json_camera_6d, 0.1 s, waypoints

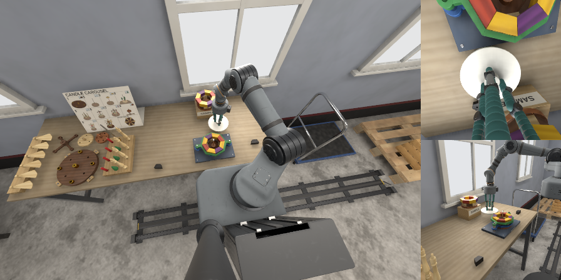R 59 -136 1023, 0 46 89, -76 58 -30, 34. Base. Camera 938, 0 -46 -89
{"arm": {"position": [0.059, -0.136, 1.023], "rotation": [0.656, 0.671, -0.347, -0.755, 0.582, -0.303], "gripper": 0.034}, "base": [0.000, 0.000, 0.000]}

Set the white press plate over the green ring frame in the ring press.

{"arm": {"position": [0.055, -0.138, 0.984], "rotation": [0.782, 0.551, -0.291, -0.623, 0.691, -0.367], "gripper": 0.027}, "base": [0.000, 0.001, 0.000]}
